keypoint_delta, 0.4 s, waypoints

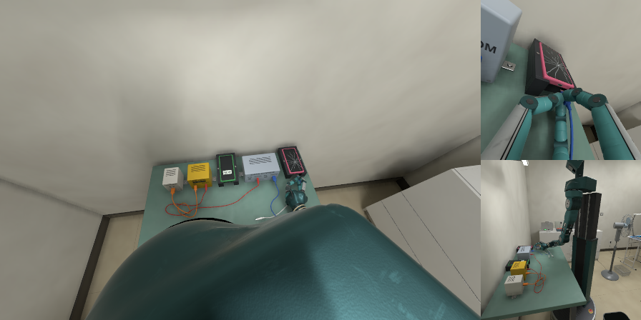R 292 741 360, 29 18 94, 95 -13 -27, 0, tips 0 -3 149, 10 6 151, -9 5 150. Base. Head -38 57. Camera 783, 0 84 54, 100 0 0

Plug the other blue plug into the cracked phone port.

R500502506486495506508493500t500515490i477487483m522488484 B500500500
